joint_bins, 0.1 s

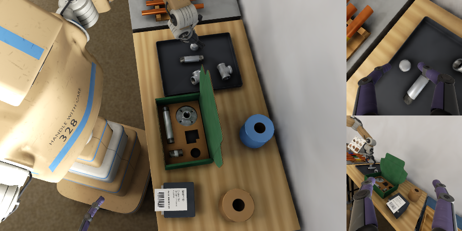R joints -31 47 53 141 -48 29 145, 306 -265 348, 56 82 -7, 80 -52 29, 126, tips 0 -74 146, 0 74 147. L joints 100 61 -129 110 -70 -32 -67, 351 518 64, 20 42 -88, 89 -45 -1, 60, tips 0 39 146, 0 -38 147. Torso joints 526. Base. Camera 446 -231 1181, -8 33 -94, 97 26 1

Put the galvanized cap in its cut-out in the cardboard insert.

128 128 128 128 128 128 128 255 128 128 128 128 128 128 126 127 128 126 131 127 126 118 128 126 127 128 130 128 128 128 128 128
